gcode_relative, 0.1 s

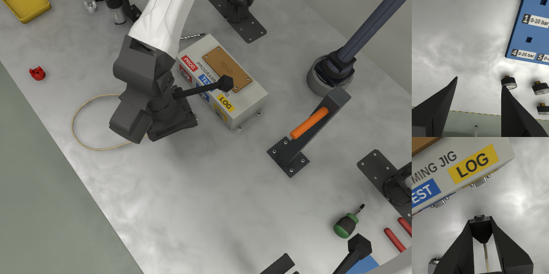R 348 -92 842, -15 6 -99, 21 98 3, 32. L 397 293 914, 0 -1 -100, 0 100 -1, 75. Camera 506 161 1487, -23 -28 -93, -82 57 3

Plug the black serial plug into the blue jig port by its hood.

T1 G91 G1 X-5.6 Y-10.4 Z0.5 A0.0 B-0.4 C4.1 S22.2
